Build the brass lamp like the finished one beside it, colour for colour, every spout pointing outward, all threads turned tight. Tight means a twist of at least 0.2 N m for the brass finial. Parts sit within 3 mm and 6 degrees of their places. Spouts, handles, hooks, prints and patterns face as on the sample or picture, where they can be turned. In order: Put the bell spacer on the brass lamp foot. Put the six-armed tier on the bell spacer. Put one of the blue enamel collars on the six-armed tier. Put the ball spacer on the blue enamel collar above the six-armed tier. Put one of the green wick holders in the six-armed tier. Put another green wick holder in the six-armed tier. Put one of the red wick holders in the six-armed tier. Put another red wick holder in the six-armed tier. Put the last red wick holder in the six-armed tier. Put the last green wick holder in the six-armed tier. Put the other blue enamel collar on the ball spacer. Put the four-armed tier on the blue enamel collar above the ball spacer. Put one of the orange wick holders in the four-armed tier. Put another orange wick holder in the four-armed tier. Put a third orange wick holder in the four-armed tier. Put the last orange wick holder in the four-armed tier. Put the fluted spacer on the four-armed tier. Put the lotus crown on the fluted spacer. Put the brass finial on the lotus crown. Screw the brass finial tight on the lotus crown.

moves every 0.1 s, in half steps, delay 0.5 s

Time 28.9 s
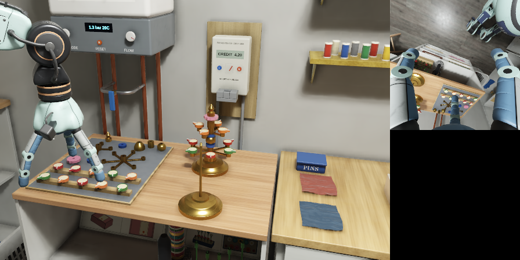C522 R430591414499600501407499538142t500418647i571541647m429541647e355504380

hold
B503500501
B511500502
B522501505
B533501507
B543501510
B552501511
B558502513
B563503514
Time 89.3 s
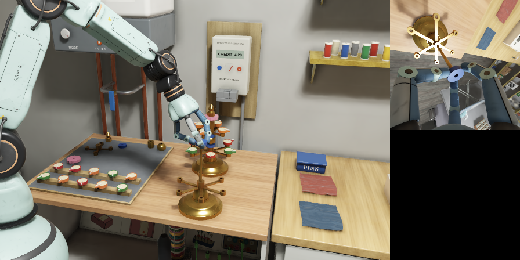C522 R500614498546587482580451465028t500480633i520510649m480510648e406512477

R500582500
R500582500
R498572499
R498560499
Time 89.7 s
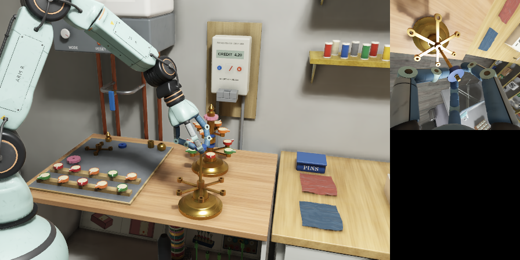C522 R500619498546587482580451465028t500480633i520510649m480510648e408513478

R500542500
R500530500
R500516500
hold
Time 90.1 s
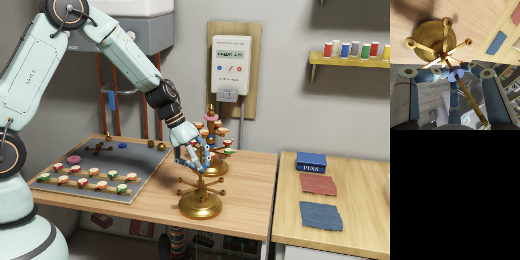C522 R500637498546587482579450465028t500480633i520510649m480510648e416519483

hold
Rt500500499i509505500m492505500
Rt500501500i508504499
Rt500500501i507504499m493504499
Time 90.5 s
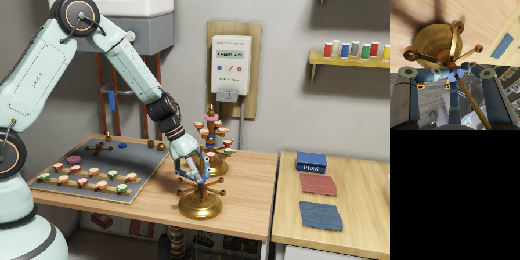C522 R500645498546587482579450465028t500480633i520510649m480510648e421523487

Rt500500501i509505500m491505500
Ri504503501m495502500
R500500500i502501501m498501501
hold
hold
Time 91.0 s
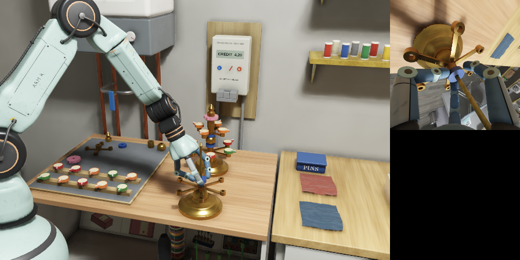C522 R500645498546587482579450465036t500480633i526513648m474513648e422524487

hold
R478484508
R456466517500498500500
R434452533500494500500i500501499m500501499
R422452552499490502500i500502499
R427470581501486503500i500502498m499502498
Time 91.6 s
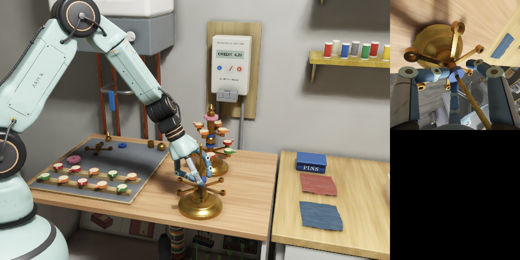C522 R500645498546587482579450465043t500480633i531515649m469516649e422524487

R439492606501480504500
R454514618499476504500
R464524621499472504500
R468530622501468504500
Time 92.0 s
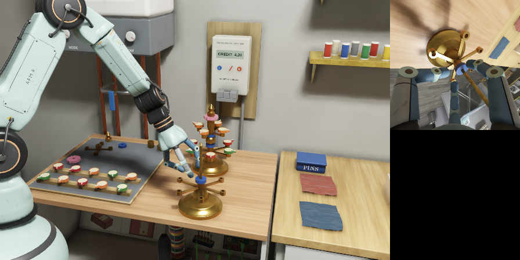C522 R490638503547587483580450468043t500480633i530516648m470516648e413519485

R469530623501466503500
R471532623502464501500
R471532623502462501500
R471532623503462499500
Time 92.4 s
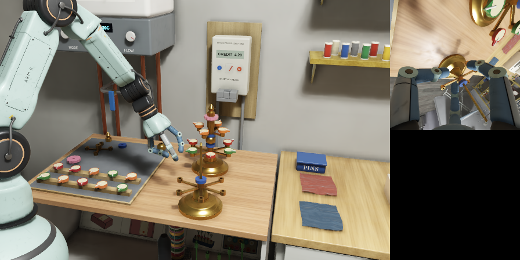C522 R477637526547588490585452481045t500480633i530517647m469518647e406518490

R472530621501466498500
R473530620501470496500
R472530615503476497500
R476528604503480499500
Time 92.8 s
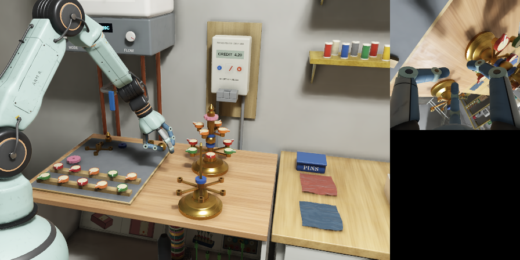C522 R471644553547588502588453503045t500480633i530517647m469518647e406525501

R481522589501484498500
R485516569501488498500
R488512549503492499500
R493506527503496499500
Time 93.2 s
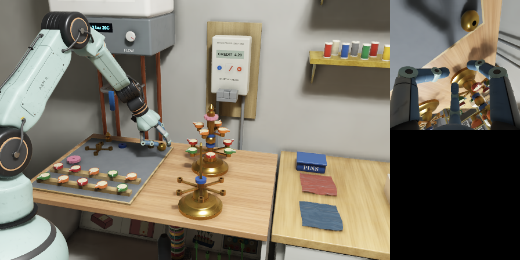C522 R464650579547587513584452524045t500480633i530517647m469518647e406535513

R499502508
hold
hold
hold
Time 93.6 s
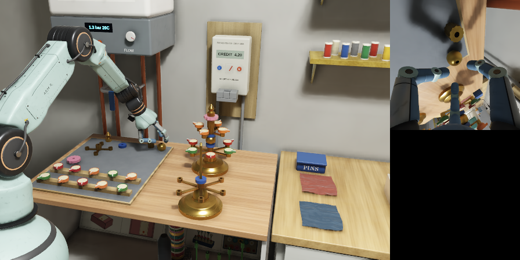C522 R460654597546587517581451532045t500480633i530517647m469518647e405546522

hold
hold
R502524501
R505548504
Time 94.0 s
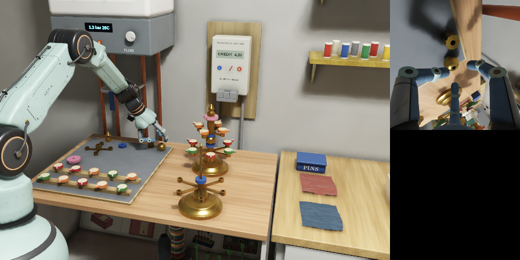C522 R460655599546587519580450533045t500480633i530517647m469518647e405548524

R509548505499500502500
R509532503
R506516502
hold
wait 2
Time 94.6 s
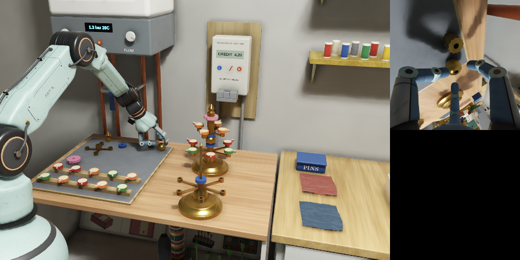C522 R460660599546587519580450533045t500480633i530517647m469518647e405551526

Ri493496502m507496502
hold
Ri492496501m508496501
Ri489494499m510495499
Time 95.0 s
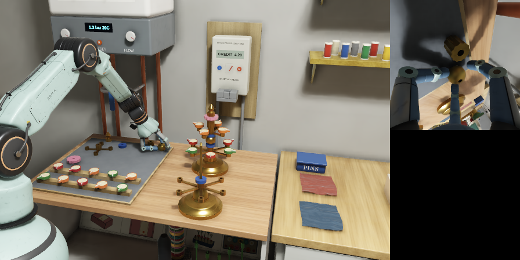C522 R461665600545587518581451533045t500480633i530517647m469518647e407555527

Rt500500499i490495498m510494498
Ri490495498m511494498
Ri487493496m512494497
Ri487494496
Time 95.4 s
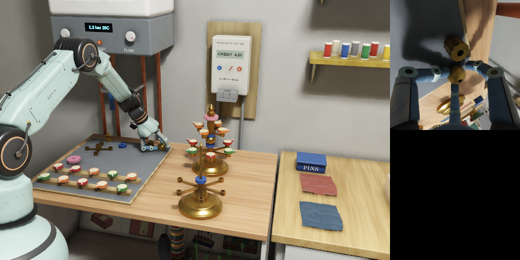C522 R461665600545587519581451533039t500480633i527515648m473516648e407555527

hold
Ri488496495m511497496
hold
hold
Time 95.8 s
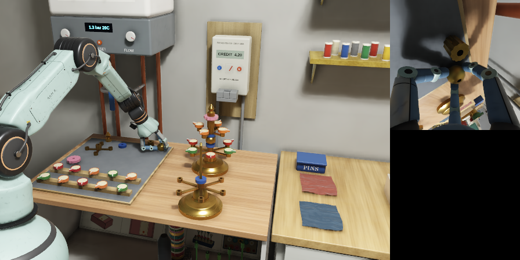C522 R461664600545587519581451533031t500479633i521511649m478511649e407555527

R503482497500502500500
R505460491
R511440472499506502500
R518430451499510502500
R525428432499512502500
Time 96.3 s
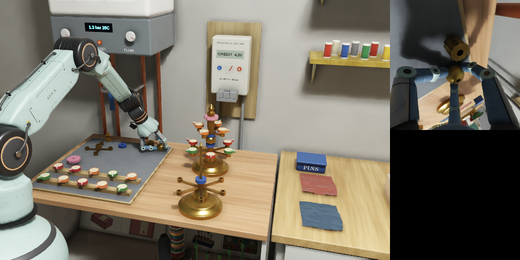C522 R461664600545587519581451533030t500478633i520510649m478510649e407554527

R530436422499514502500
R532440416499516504500
R533442414499518504500m508496497
R533444414497520501500
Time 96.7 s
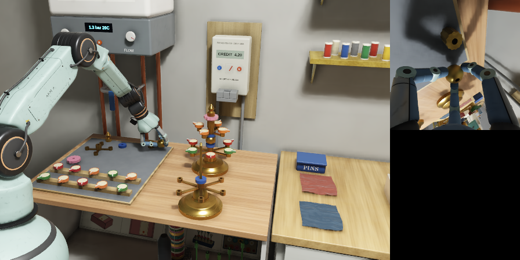C522 R463657597545587517582451531030t500477633i519510648m479511649e406549524

R533446414497522501500
R533446414497524501500i491494496
R532446416499524502500
R532446416497526501500
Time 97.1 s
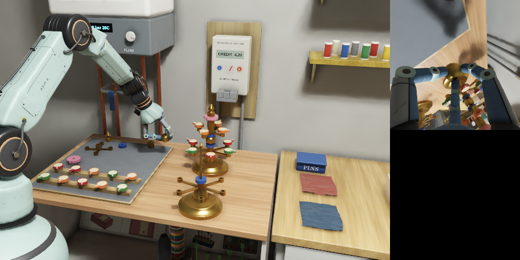C522 R469643581545588513585453523029t500477634i518511648m480512648e407535513

R535446415498526499500
R536446413498526499500
R533446414498526499500
R533444414499524497500
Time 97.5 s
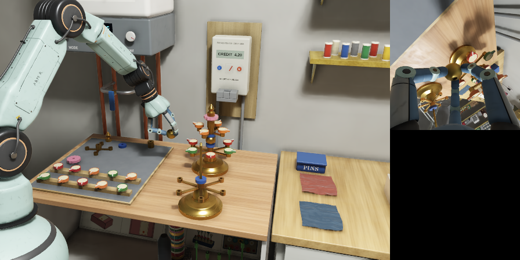C522 R476631562546589505588454509029t500477634i518511648m480512648e406525501

R532446416499522497500
R532446416499520497500
R535446415497518497500
R533448414497516497500
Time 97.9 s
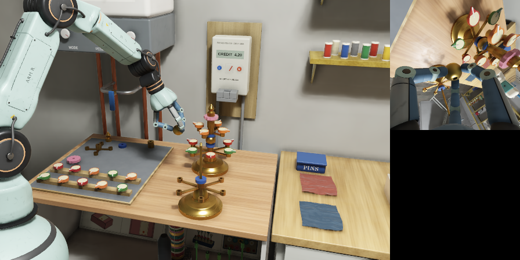C522 R483620543545589497589455493029t500477634i518510648m480512648e405518491

R533452414499516497500
R532466418499514497500
R529488427499510497500
R519510449499506497500
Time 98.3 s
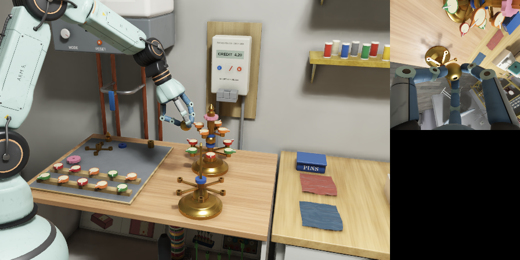C522 R490608524545588489586453478029t500477634i518510648m480512648e402513482

R509526473498506499500
R503522491
hold
hold
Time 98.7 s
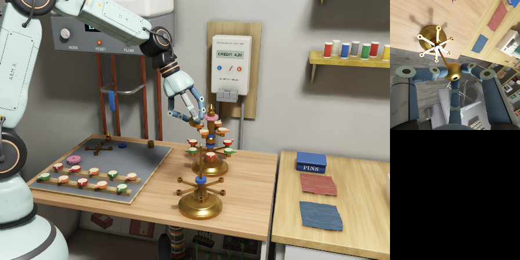C522 R497598506545588484582452469029t500477634i518510648m480512648e400510475

hold
hold
hold
hold
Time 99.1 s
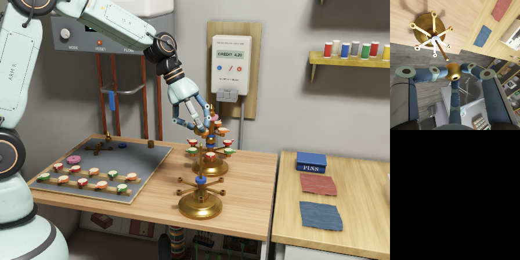C522 R500602499545587481581451466029t500477634i518510648m480512648e402510475

R505514504482500509500
R508528507469500517500
R508532507477500513500
R504526501
R499516497498500499500
R498510499
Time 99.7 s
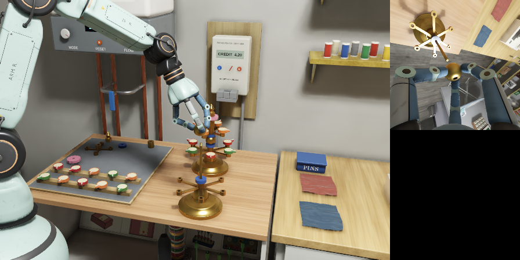C522 R500602499544587480581451467029t500477634i518510648m480512648e402510475

R500506500
hold
hold
hold
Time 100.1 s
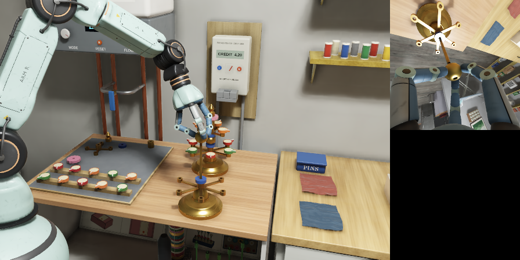C522 R501608499538587468584453474029t500477634i518510648m480512648e410515481

R499524502
R500550500
R500576500
R499590502
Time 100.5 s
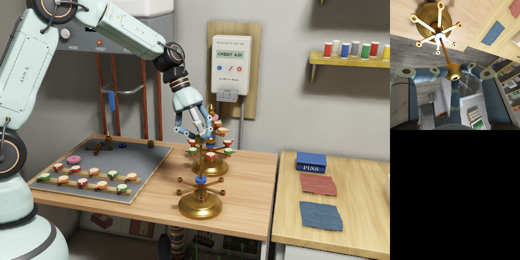C522 R501609499538587467584453474029t500477634i518510648m480512648e410515481

R499590502
R499578502
R497560501
R500540500
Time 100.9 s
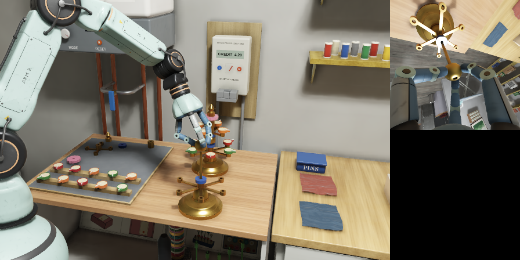C522 R501616499538586467584453474029t500477634i518510648m480512648e412517482

R500518500
hold
hold
hold
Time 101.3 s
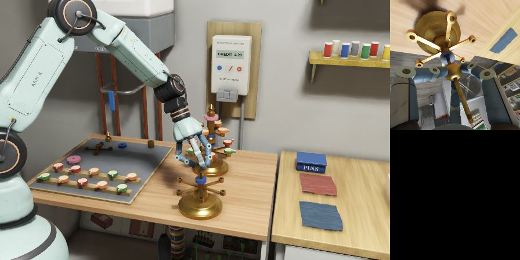C522 R501635499538586467584453474029t500477634i518510648m480512649e419523487

Rt500501500i509505500m491505500
Rt500501500i507504499m492504499
Rt500500499
R500502500t500499500i509505500m490506500
Rt500499500i508505501m494504501
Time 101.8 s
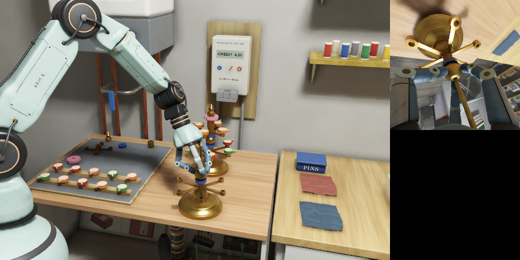C522 R501638499538586467584453474029t500477634i518510648m480512649e422525489

Ri506503501m497502501
hold
hold
Rt500501500i501501499m500500499
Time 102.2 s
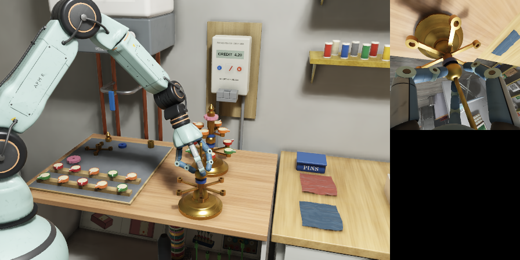C522 R501638499538586467584453474039t500477634i524514647m473516648e421525489

hold
Ri501501499m499500498
hold
R497496501
R483484513
R465468530
R439456545503498505500
R427454549505496510500
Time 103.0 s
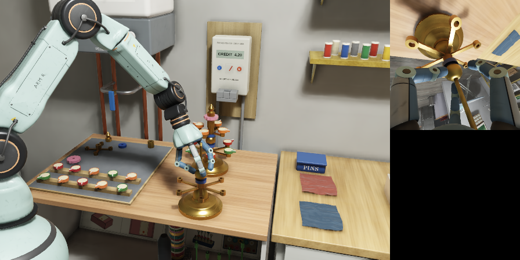C522 R501638499538586467584453474048t500477634i532518647m468518647e422525489

R449472532
hold
R499500502499500502500
hold
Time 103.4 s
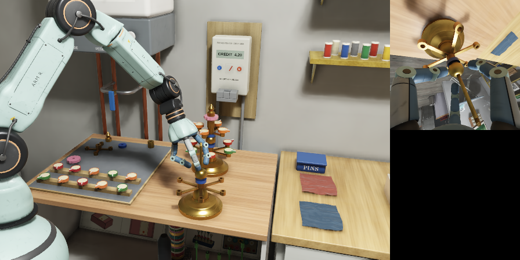C522 R495634503538587468584453474049t500477634i532519647m468518647e418523489

Rt500499500m499501500
Rt500492506i506503501m494504502
Rt500474514i518511503m482511503
Rt500453514i531518501m473515502
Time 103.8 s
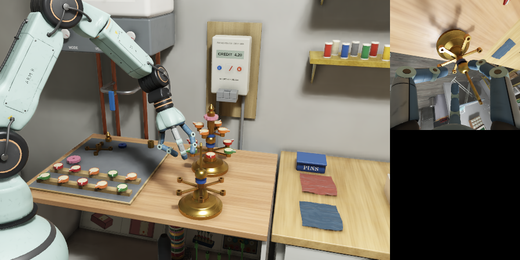C522 R487629509535589470587457474049t500477634i532519647m468518647e411519488

Rt500451506i531518498m468518498
Ri523513496
Rt500486498i512507497m487508497
Rt500494499
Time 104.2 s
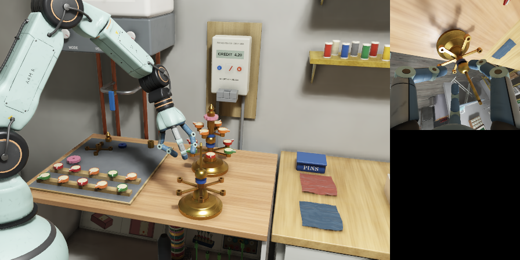C522 R487629509535589470587457475056t500473637i535520648m465521648e411519488

hold
Rt500498499
R498502499t500506500i495497500m505497500
R489506501501498503500t500513500i489494500m510494500
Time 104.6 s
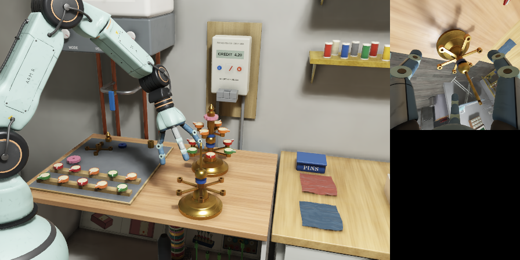C522 R487629509535589470587457475141t500421647i568539647m432539648e411519488

R478510503503498503500t500512500i490494500
R473510504503498503500t500510499i490494499m509495499
R472512503503498505500t500506500i490494500m509495500
R465516503504496508500t500505500i490494500m509494500
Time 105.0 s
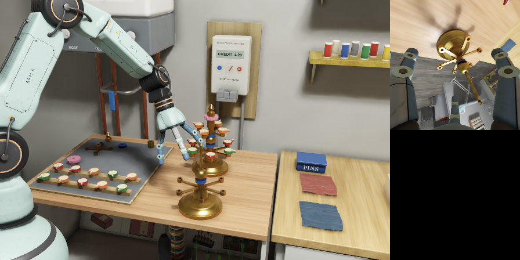C522 R487629509535589470587457475142t500417647i571541646m430541647e411519488

R458520505505496510500t500505500i489494500m510494500
R454520506507494511500t500507500i490494500m510494500
R452522505506494513500t500508500i490494500m510495500
R450522504508494513500t500508500i490494500m510494500
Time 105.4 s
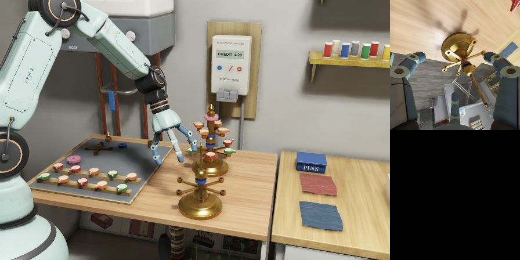C522 R482631509533590472588460475119t500432647i558533647m442534647e409518487

R447524506509492516500t500508500i490494500m510494500
R447524506511490518500t500509500i496498500m509495500
R447524506511490518500t500509500i496498500m505497500
R447522506511492516500t500511500m503498500
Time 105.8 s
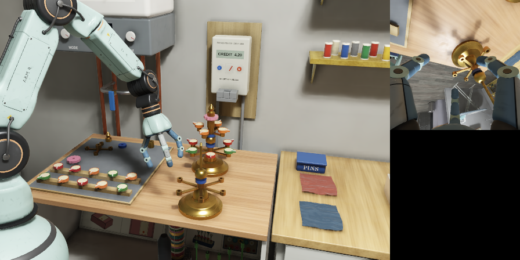C522 R473635511528593477592467477096t500439647i546526647m453527647e407517487

R451522507510492514500t500502499i496497499m504498499
R452522505510492514500t500509498i485491496m514492496
R452522505510492514500t500503499i497498499m504498499
R456520504507494511500t500512498i489494497m511494497
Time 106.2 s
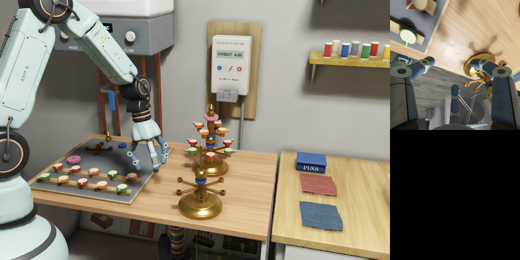C522 R461640512518597485596479481073t500450647i537521647m464521647e405515485

R463518504506496508500t500501501i507504502m492504502
R465516503506496506500
R468514502504496506500m491505502
R472512503503498505500
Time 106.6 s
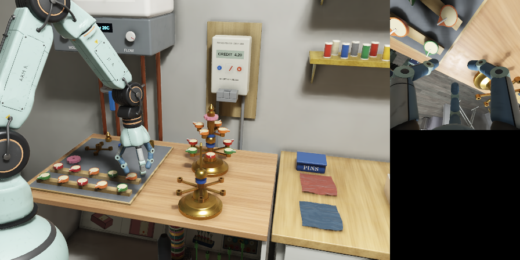C522 R450645514508599493599491486055t500459646i528516645m472516645e404515485

R478510503503498505500
R482508503503498503500
R483508501503498503500
R489504501
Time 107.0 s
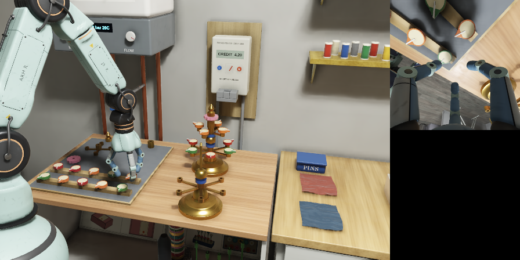C522 R442649514503600498599497489058t500462646i531518646m468518646e403515485

R496502501
hold
hold
hold
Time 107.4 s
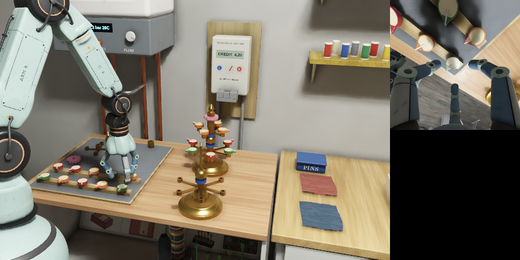C522 R437651515500600500600500491062t500461646i533519646m466519647e402515486

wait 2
R500516500t500504500i496498500m504498500
R500534500500502500500
R499538502t500504500i496498500m504498500
R499532502t500504500i496498500m504498500
R500526500t500504500i496498500m504498500
R501520498t500504500i496498500m504498500
